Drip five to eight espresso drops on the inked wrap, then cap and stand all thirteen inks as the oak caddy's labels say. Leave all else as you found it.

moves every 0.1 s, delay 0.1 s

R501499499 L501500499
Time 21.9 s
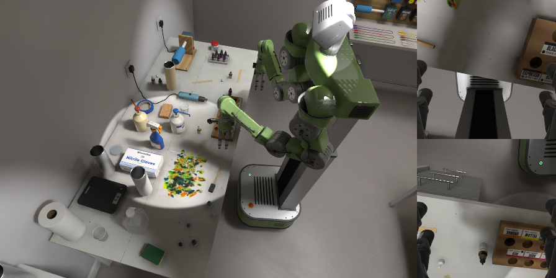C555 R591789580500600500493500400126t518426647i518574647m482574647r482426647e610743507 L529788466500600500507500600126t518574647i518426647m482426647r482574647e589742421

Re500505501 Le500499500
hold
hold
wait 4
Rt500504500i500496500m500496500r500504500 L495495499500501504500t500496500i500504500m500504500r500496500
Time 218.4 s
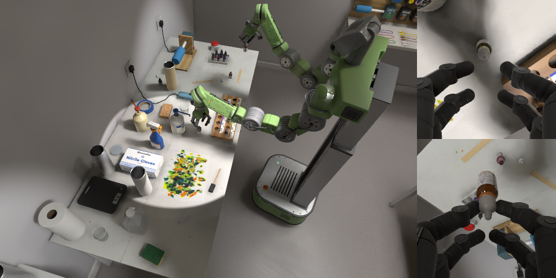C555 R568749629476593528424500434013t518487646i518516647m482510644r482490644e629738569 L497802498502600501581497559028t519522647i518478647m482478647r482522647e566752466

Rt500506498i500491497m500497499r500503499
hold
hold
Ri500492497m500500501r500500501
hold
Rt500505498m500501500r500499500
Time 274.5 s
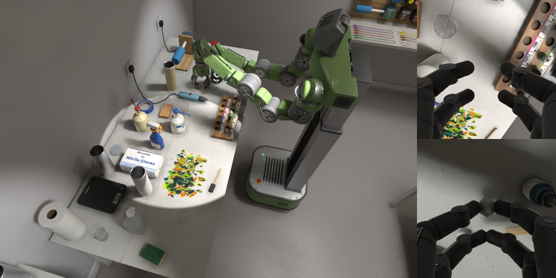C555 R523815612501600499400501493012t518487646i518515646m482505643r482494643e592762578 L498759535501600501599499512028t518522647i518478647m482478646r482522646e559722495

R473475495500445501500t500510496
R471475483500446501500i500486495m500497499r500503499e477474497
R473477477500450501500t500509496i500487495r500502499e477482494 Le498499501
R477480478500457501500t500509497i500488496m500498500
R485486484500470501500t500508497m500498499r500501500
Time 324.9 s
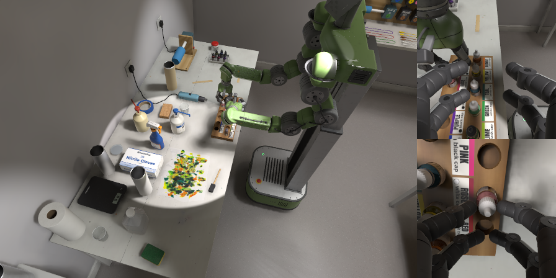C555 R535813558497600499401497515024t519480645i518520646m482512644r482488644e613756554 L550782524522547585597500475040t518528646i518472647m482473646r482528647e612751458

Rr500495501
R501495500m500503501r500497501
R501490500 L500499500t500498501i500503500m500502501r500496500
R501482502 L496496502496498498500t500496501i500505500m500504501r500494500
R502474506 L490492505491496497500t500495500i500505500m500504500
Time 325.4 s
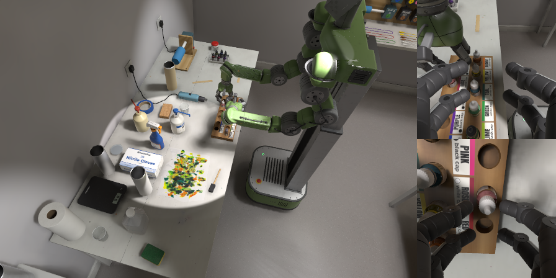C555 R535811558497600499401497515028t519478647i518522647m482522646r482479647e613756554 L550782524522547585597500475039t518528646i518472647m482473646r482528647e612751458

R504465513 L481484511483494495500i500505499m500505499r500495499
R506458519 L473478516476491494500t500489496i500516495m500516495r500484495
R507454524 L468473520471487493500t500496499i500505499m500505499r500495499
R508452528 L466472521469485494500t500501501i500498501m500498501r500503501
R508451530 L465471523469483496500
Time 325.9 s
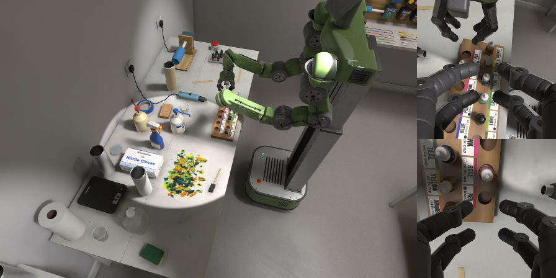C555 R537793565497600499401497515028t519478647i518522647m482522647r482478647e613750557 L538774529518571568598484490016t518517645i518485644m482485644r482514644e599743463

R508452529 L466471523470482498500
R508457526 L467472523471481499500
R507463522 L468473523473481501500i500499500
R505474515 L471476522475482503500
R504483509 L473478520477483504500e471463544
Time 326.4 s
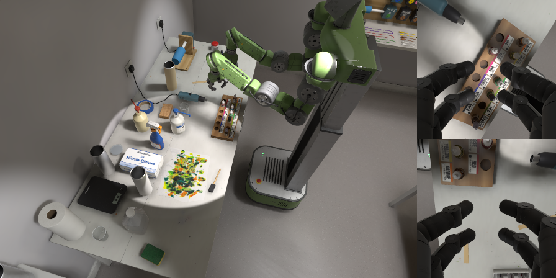C555 R540770580497600499401497515028t519478647i518522647m482522647r482478647e612735561 L520761540508596526594484531027t518522647i518479646m482479646r482522647e578721484

R503492504 L481484515483488504500e479476534
L489490509490492503500e487487522
L496497502496496502500
hold
hold
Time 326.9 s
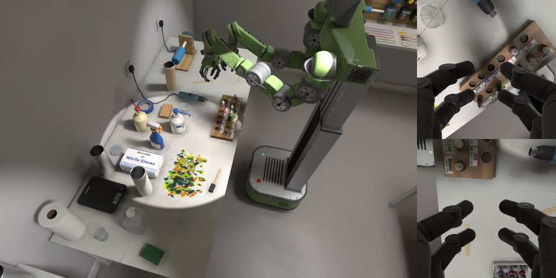C555 R541765583497600499401497515028t519478647i518522647m482522647r482478647e612731562 L510754547501600500586499551027t518522647i518478646m482479646r482522647e569708499

hold
hold
hold
hold
L501500498
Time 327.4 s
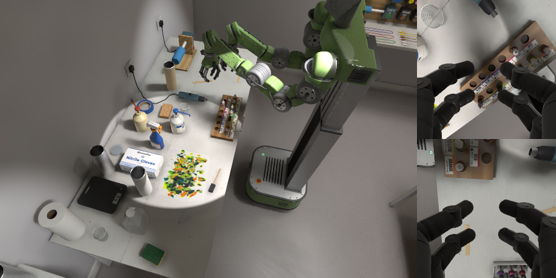C555 R541765582497600499401497515028t519478647i518522647m482522647r482478647e612731562 L510754547500600501586499551027t518522647i518478646m482479646r482522647e569709499

hold
hold
hold
B500499500
B500495500
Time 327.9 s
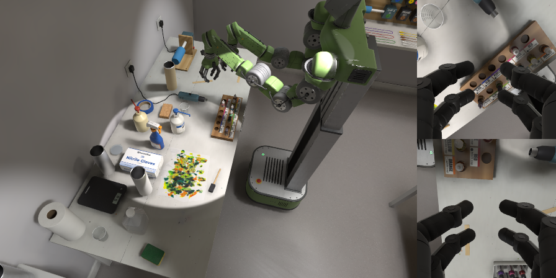C555 R541765582497600499401497515028t519478647i518522647m482522647r482478647e612731562 L510754547500600501586499551027t518522647i518478646m482479646r482522647e569709498

B500489500
B500482500
L502499502499500500500 B500475500
B500468500
B500462500
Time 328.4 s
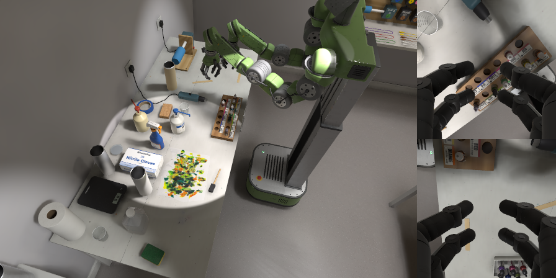C555 R543765590497600500401497515028t519478647i518522647m482522647r482478647e613731569 L512754554501600501586499551027t518522647i518478646m482479646r482522647e570709505

L502500502 B500456499
B500451499
B500448500
B500444500
R501499500 B500440500
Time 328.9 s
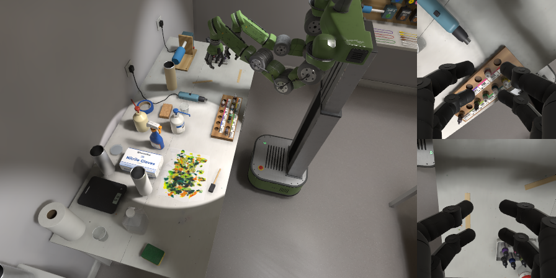C555 R549765614497600499401497515028t519478647i518522647m482522647r482478647e619731591 L519754579501600500586500551027t518522647i518478646m482479646r482522647e576708528

B500437500
B501436500
B501434500
B500434500
B500435500
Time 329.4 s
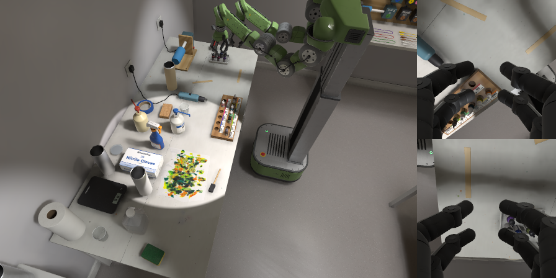C555 R558765647497600499401497515028t519478647i518522647m482522647r482478647e628731623 L527754612501600500586500551027t518522647i518478646m482479646r482522647e584708560

B500436499
B500438499
B500440500
Re501497499 B500444500
B500448500
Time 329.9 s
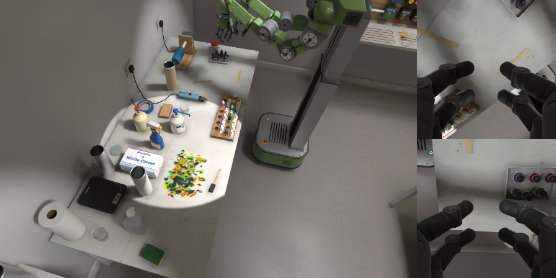C555 R566765679497600499401497515028t519478647i518522647m482522647r482478647e636731656 L536754644500600500586500551027t518522647i518478646m482479646r482522647e593708592

B500452500
B501457500
B500463499
B500469499
B500475500
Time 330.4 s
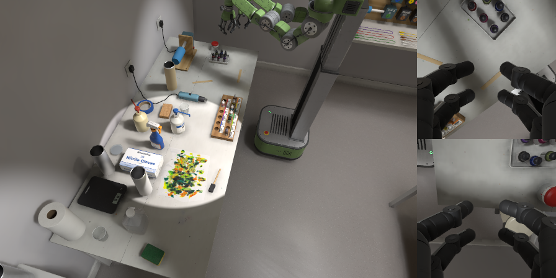C555 R572765702497600499401497515028t519478647i518522647m482522647r482478647e643731679 L541754666500600500586500550027t518522647i518478646m482479646r482522647e599708616

B500482501
B500489500
hold
hold
hold
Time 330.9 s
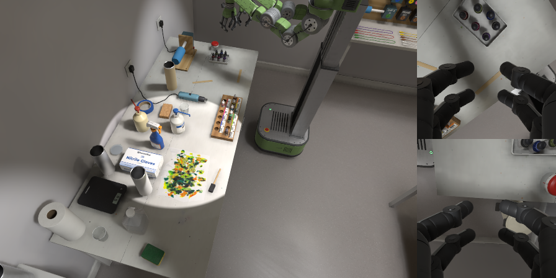C555 R574765708497600499401497515028t519478647i518522647m482522647r482478647e645731687 L543754673500600500586500550027t518522647i518478646m482479646r482522647e601708624

R501500499 L501501498
R502505500e499506501 L502505500e499505501
R502512501e498512501 L502511501e499512501
R501518500e498519500 L501518500e499518501
R500522499e498523500 L501522499e499522501
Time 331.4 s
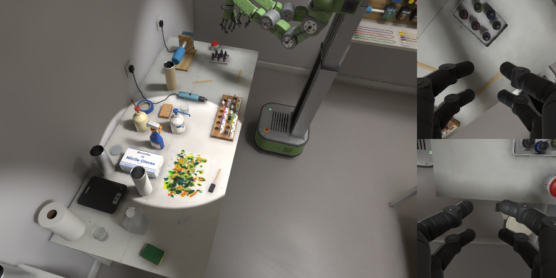C555 R574769708497600499401497515028t519478647i518522647m482522647r482478647e645733687 L543758672500600500586500550027t518522647i518478646m482479646r482522647e601711624

R500527498e499527500 L501527498e499526500
R501526498e499527500 L501526498e499526500
R501524499e499525500 L501524498e499524501
R501522499e499523500 L501521499e498522501
R501521499e499522500 L501521499e498522501
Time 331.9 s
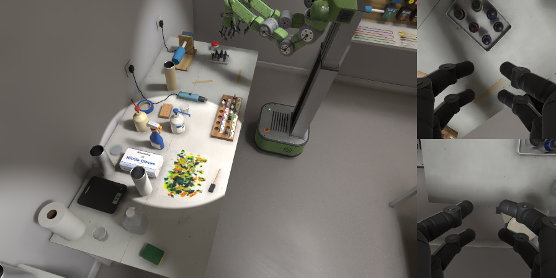C555 R574783708497600499401497516028t519478647i518522647m482522647r482478647e645746687 L543771672501600500586500551027t518522647i518478646m482479646r482522647e601724624

R501520499e498522501 L501520499e498521501
R501520499e498522501 L501521499e499522501
R501520499e499521501 L501520499e499521501
R501519499e499520501 L501519499e499520501
R501520499e499521501 L501520499e499520500
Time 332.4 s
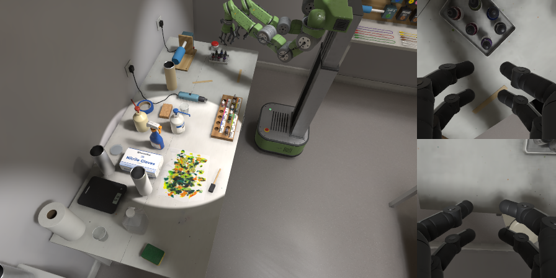C555 R574794708497600499401497515028t519478647i518522647m482522647r482478647e645758687 L543782672501600500586500551027t518522647i518478646m482479646r482522647e601735624

R501520499e498521501 L501520498e499521500
R501520499e498520501 L501520498e499521500
R501519499e499520501 L501519499e499520501
R501516499e498518501 L501516499e498518501
R501511499e498514501 L501511499e498515502
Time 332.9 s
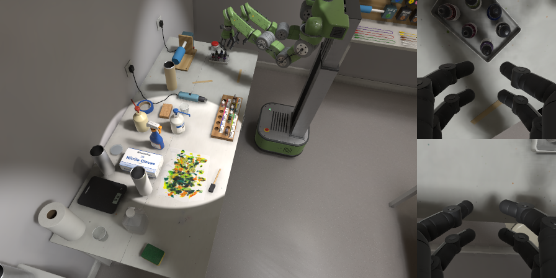C555 R574804708497600499401497515028t519478647i518522647m482522647r482478647e645769687 L543793672501600500586500551027t518522647i518478646m482479646r482522647e601746624

Re498507501 Le498507501
R501501499 L501501499
hold
hold
hold
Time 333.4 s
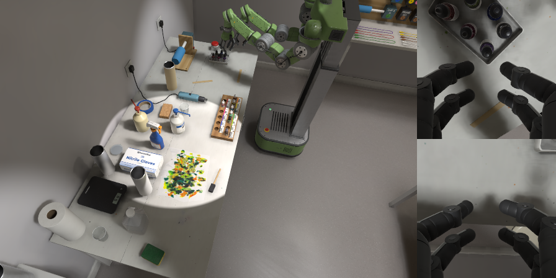C555 R574807708497600499401497516028t519478647i518522647m482522647r482478647e645772687 L543795672500600500586500550027t518522647i518478646m482479646r482522647e601750624

L501505499
L501511499
L502520498
L502526498500500501500
L502530498
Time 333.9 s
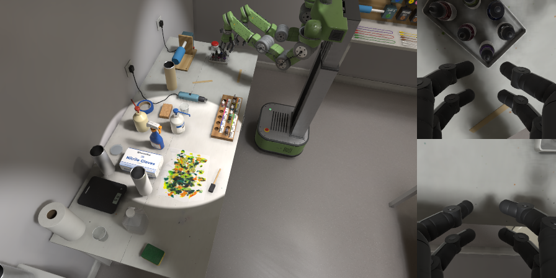C555 R574807708497600499401497516028t519478647i518522647m482522647r482478647e645773687 L543801672501600500586500551027t518522647i518478646m482479646r482522647e601753624

L501527499
L501521498
L501514499t500497500i500502500m500502500r500497500
L501507499t500495500i500504500m500505500r500495500
L501503499t500495500i500504500r500495500
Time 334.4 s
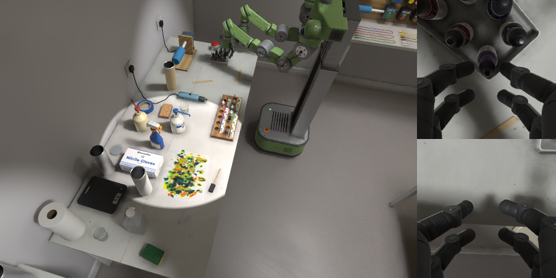C555 R574807708497600499401497515028t519478647i518522647m482522647r482478647e645773687 L543813672500600500586500551025t518521647i518479646m482479646r482521647e603761623

L501501499t500495500i500504500m500505500r500495500
Lt500495500i500504500m500505500r500495500
Li500504500r500496500
Lt500499499i500501499m500501499r500499499
Lt500489495i500515494m500514494r500486494
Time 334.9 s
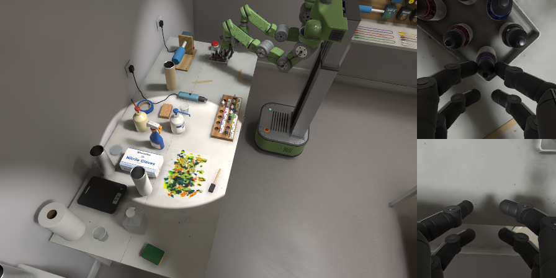C555 R574807708497600499401497515028t519478647i518522647m482522647r482478647e645773687 L543813672500600500586500551015t518515647i518483647m482486647r482514647e603761623

Lt500481491i500527487m500524487r500475487
Lt500480490i500528486m500524487r500475487
Lt500483492i500524489m500515492r500484492
Lt500486494i500520491m500512495r500488494
hold
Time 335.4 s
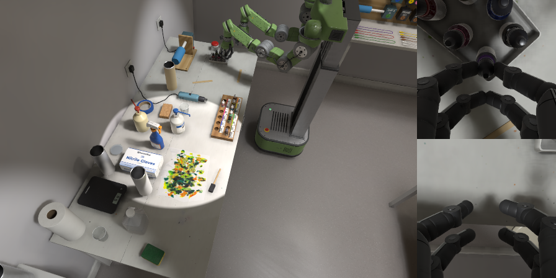C555 R574807708497600499401497515028t519478647i518522647m482522647r482478647e645773687 L543813672500600500586500551011t518513646i518485646m482494643r482505643e603761623

L501497499i500520492m500511495r500489495
L501493499i500519492
L500485497t500487494i500518492m500510495r500490495
L499477493500499500500t500488495i500518493m500509496r500491496
L497473483500497500500i500517493
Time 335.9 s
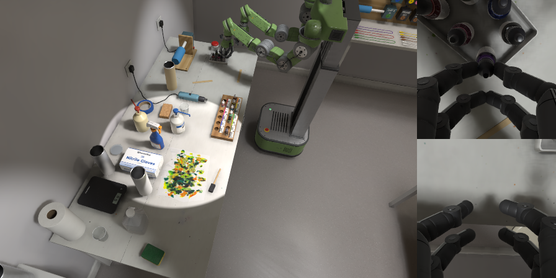C555 R574807708497600499401497515028t519478647i518522647m482522647r482478647e645773687 L543809671500600500586500551012t518513646i518485646m482494643r482505643e603760623

L494473471500495500500m500508496r500492496
L491476460500494500500t500489495i500516493e498494481
L489479453500493500500t500489496i500516494m500508497
L488482449500492499500m500507497r500493497
L488483447499491499500
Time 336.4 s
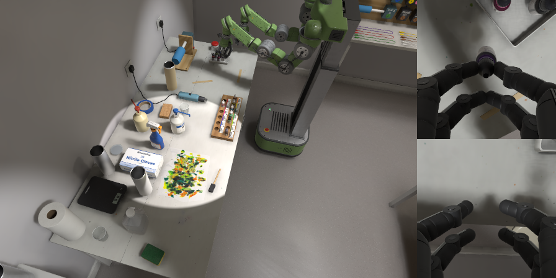C555 R574807708497600499401497515028t519478647i518522647m482522647r482478647e645773687 L539797653499600500581500559012t518513646i518485646m482494643r482506643e603755615

L488483448499492500500t500490496i500515494
L488482449500492500500i500514495m500505498r500495498
R501499500 L488482448500492500500t500491496i500512495m500504498r500496498e493492478
L488482448499491500500t500492497i500512496
L488483448499491500500i500511496m500503499r500497499
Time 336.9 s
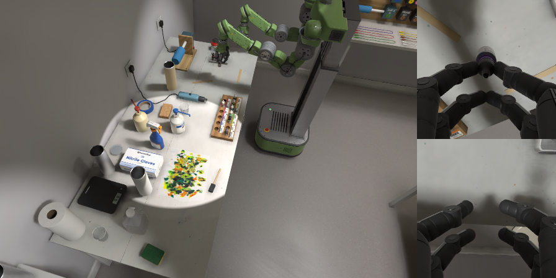C555 R574807708497600499401497515028t519478647i518522647m482522647r482478647e645773687 L532788626500600501571500571012t518513647i518485646m482494644r482506644e602750602

L488482449500492500500e491490480
L490485448500492500500t500493497e490494479
L493489448499492500500i500510496m500503499r500497499
L497495447499492500500m500502499r500498499
L501501447499492500500
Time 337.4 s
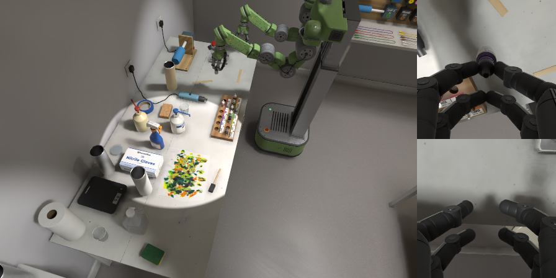C555 R574807708497600499401497515028t519478647i518522647m482522647r482478647e645773688 L526781599500600500559500581013t518513647i518485646m482493644r482506644e599745590

L504505445500491500500
L506507446500491500500m500503499r500497499e503509478
L506508446499492500500i500511496e502511478
L506508446499492500500
L506507445499492500500r500497498
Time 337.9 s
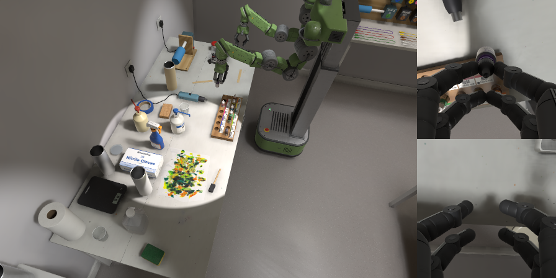C555 R574807708497600499401497515028t519478647i518522647m482522647r482478647e644773688 L528784570500600500546500589012t519513647i518485646m482493644r482507644e600748578

L506507446500492500500
L506507446500492500500i500510496
L506508446499491500500r500497499
L505507449499492500500
L504506455499493501500t500492497i500511496m500504499r500496499
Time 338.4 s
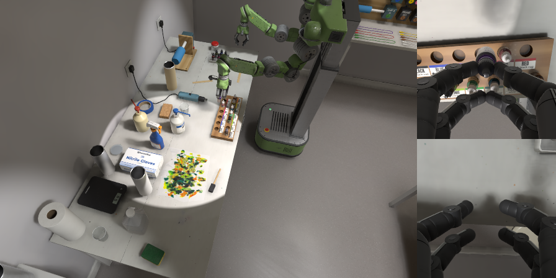C555 R574807708497600499401497515028t519478647i518522647m482522647r482478647e644773688 L531789541501600501532499595013t519513647i518485646m482493644r482507644e600750566

L504504466499495501500
L504502479499497500500
L502500490
Lt500493498i501510497m500502499r500498499
Li501509497
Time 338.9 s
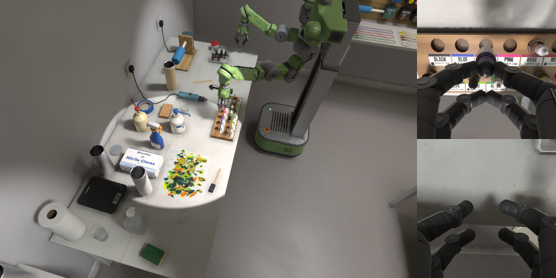C555 R574807708497600499401497515028t519478647i518522647m482522647r482478647e644773688 L532791528501600500526500597012t519513647i518485646m482494644r482506644e599751558

L502498501500499501500t500494497m500501499r500499499
Lt500495498i501507498m500500499r500500499
Lt500496498i501506498m500498500r500501500
L501502501t500494498i501508497m500501500r500499500
L501506501t500492496i501512495m500505498r500495498
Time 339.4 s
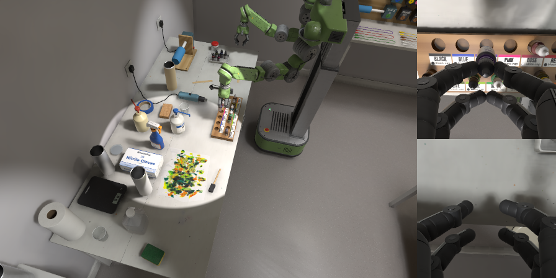C555 R574806708497600499401497515028t519478647i518522647m482522647r482478647e644773688 L532791528500600500525500597013t519514647i518484647m482492644r482508644e599751558

L502513500501500501500t500491496i501513495m500506497r500494497
L503521500502500501500t500492497i501511496m500504498r500496498
L503528500502500501500t500491497i501513495m500505498r500495498
L503530500502501502500t500490496i501515494m500507497r500493497
L502528500i501515494
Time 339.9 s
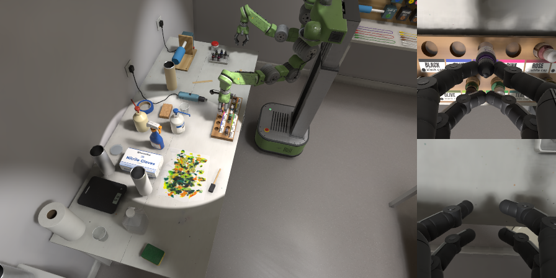C555 R574807708497600499401497515028t519478647i518522647m482522647r482478647e644773688 L532802528499600503525498597012t519513647i518485646m482494643r482506643e600758558

L502523500i501514495m500506498r500494498
L502517501t500491496i501513495m500505498r500495498
L502512501
L501506500t500492497i501512496m500504498r500496498
L501503500i501511496
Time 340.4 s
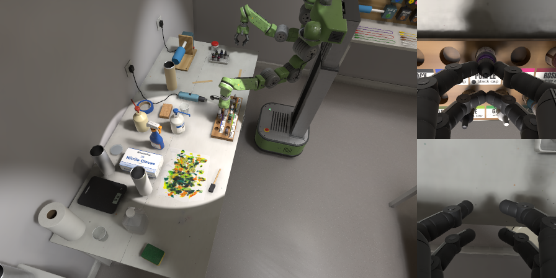C555 R574807708497600499401497515028t519478647i518522647m482522647r482478647e644773688 L532812528498600503526497597012t519513646i518485646m482494644r482506644e602766558

L501501501i501511496m500503499
Li501511496
Li501511496r500497499
Li501511496
Lt499493497i501511496
Lt500496498i501505498m500502499r500498499
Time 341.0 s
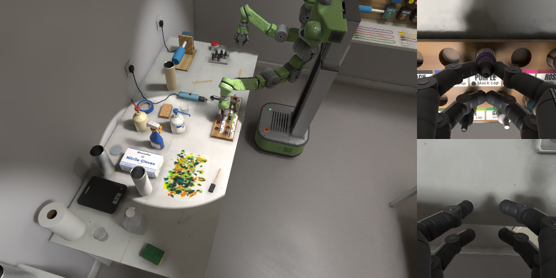C555 R574807708497600499401497515028t519478647i518522647m482522647r482478647e644773688 L532812528497600503526497597012t519513647i518485646m482493644r482506644e602766558

Lt501500500i500501500m500500501r500499500
Lt500501500i500499500m500499500r500501500
Lt500501500i500498500m500498500r500502500
Lt500502500i500498500m500498500r500503500
Lt500503500i500497500m500497500r500503500
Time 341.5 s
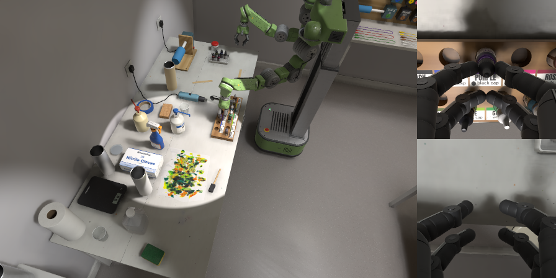C555 R574807708497600499401497515028t519478647i518522647m482522647r482478647e644773688 L532812528497600503526497597016t519515647i518483646m482492644r482508644e602766558

L501499500t500507500i500493500m500490501r500510501
Li500495501m500489502r500511502
Li500498500m500490502r500510502
hold
R499499500500497500500 L501497501
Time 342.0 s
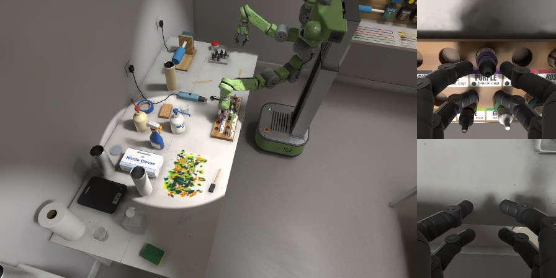C555 R574807708497600499401497515028t519478647i518522647m482522647r482478647e644773688 L532813528497600503526497597029t519522647i518477647m482481646r482519646e602766558

R497499499500490500500 L501494501m500498500
R493498497501480500500 L501488501r500501500
R488498496501468500500e491489500 L501481500e498494500
R484497494501458500500 L501476500
R482497491501452501500 L501474500
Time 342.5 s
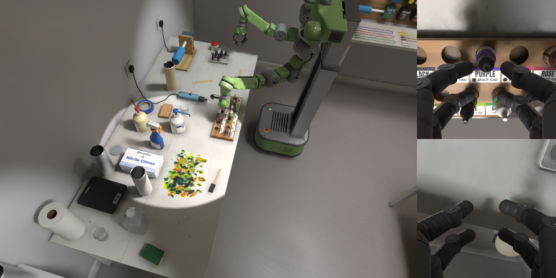C555 R571806706498600500401498488028t519478647i518522647m482522647r482478647e642770687 L533808528497600503526497597028t519522647i518478646m482478646r482521646e602764558

R482498489501449501500 L501478501
R483497488501449500500 L501484501
R484496487501448500500 L501491501
R485496487501448500500
R486497486501449501500 L501498500
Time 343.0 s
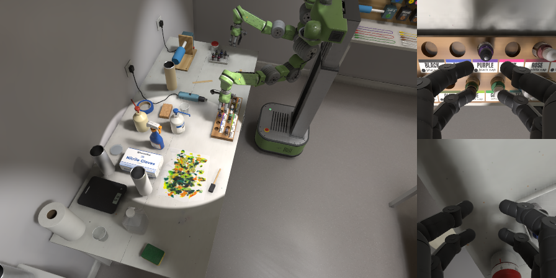C555 R561805700499600500449499414028t519478647i518522647m482522647r482478647e635763686 L532799528497600503526497597028t519522647i518478646m482478646r482522646e601758558

R487497485500448501500
R489497485500449500500e489493495
R491497486501448500500e490495495
R492497487501448500500e491498495
R493497487501448500500e492497495
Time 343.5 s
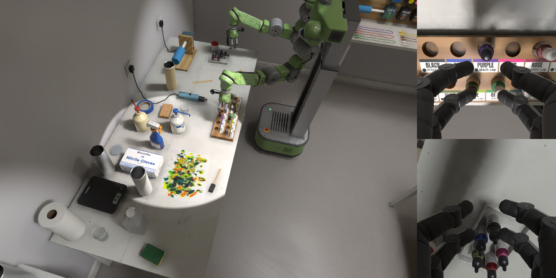C555 R554804693499600500539500408028t519478647i518522647m482522647r482478647e629758684 L532799528497600503526497597028t519522647i518478646m482478646r482522646e601758558

R494497488500449500500e493498496 L502499501
R495497489500449500500e494498496
R496497491500448500500e494498497
R496496492500448500500e495498497
R497497494500448500500e495498497
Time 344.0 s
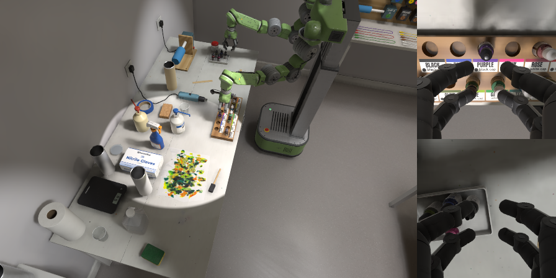C555 R550802686500600500597500478028t519478647i518522647m482522647r482478647e626757681 L532799528497600503526497597028t519522647i518478646m482478646r482522646e601758558

R497497495500448500500e494498498
R496497496500451500500e494498499
R496498498500456500500e493499499
R497498499500465500500e495499500
R499498500500477500500
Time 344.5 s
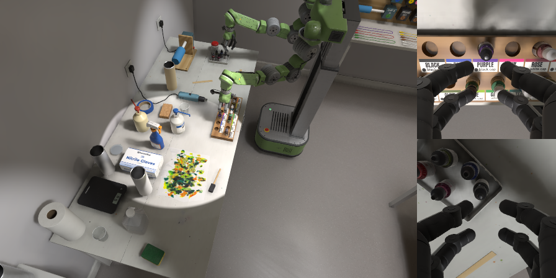C555 R547801684500600501579500562028t519478647i518522647m482522647r482478647e623755680 L532799528497600503526497597028t519522647i518478646m482478646r482522646e601758558

R500498500499488500500
hold
R501500501
hold
hold
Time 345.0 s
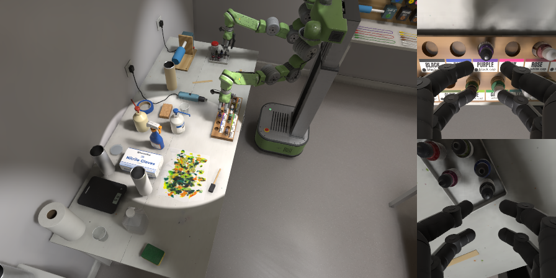C555 R547801683500600500563500578028t519478647i518522647m482522647r482478647e622755680 L532799528497600503526497597028t519522647i518478646m482478646r482522646e601758558

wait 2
R502499502 L501498502
L501498503
hold
L502499501
hold
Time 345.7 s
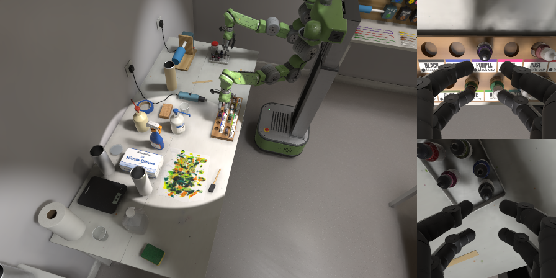C555 R547801684500600500563500578028t519478647i518522647m482522647r482478647e622755680 L533799528497600503526497597028t519522647i518478646m482478646r482522646e601758558

hold
R501504501
R502509501
R502517501
R501522500500499501500
R501523500
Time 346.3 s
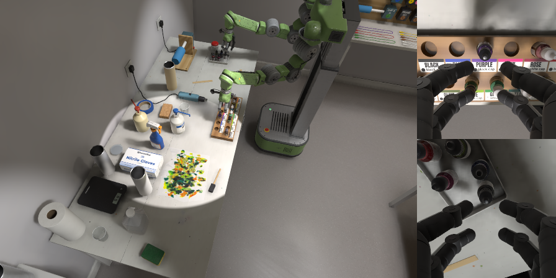C555 R547806684500600500563500578028t519478647i518522647m482522647r482478647e623757680 L533799528497600503526497597028t519522647i518478646m482478646r482522646e601758558

R502518500t499502500i500497500m500498500r500502500
R502511501t499505500i500494500m500495500r500505500
R501506501m500495500r500505500
Rt500505500i500494500m500495500r500505500
Rt500505500i500495500m500495500r500505500
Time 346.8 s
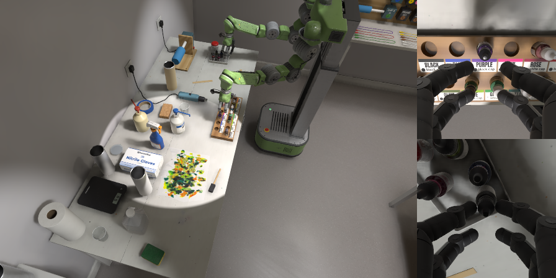C555 R547814684500600500562500578018t518483647i518517647m482517647r482482647e623763680 L533799528497600503526497597028t519522647i518478646m482478646r482522646e601758558

Rt500503499i500495498m500496498r500504498
Rt500511495i500483492m500484493r500516493
Rt500519490i500471484m500474486r500526486
Rt500520490i500471484m500475487r500525487
Rt500520491i500471485m500481490
